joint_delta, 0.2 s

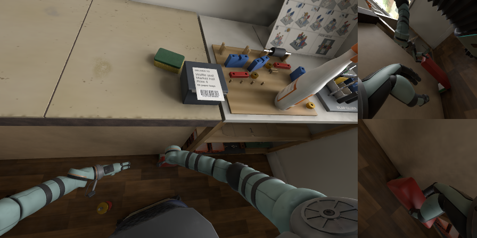R joints 40 25 -50 67 32 -74 84, 412 -185 232, -50 -8 -86, 85 -24 -47, 2, tips 12 28 103, 18 44 104, 2 42 102. L joints 61 33 -92 52 -4 39 21, 449 75 279, 3 -37 -93, -9 92 -37, 35, tips 12 -15 104, 18 -63 105, 4 -63 105. Torso joints 22. Base. Head -22 36. Camera 318 -33 1056, 37 -30 -88, -33 -93 18

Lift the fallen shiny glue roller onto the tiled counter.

R524465490450487481502498t503528487i499490496m503491495 L500500500500500500500501t500500500i500500500m500500500 B500500500 E501500
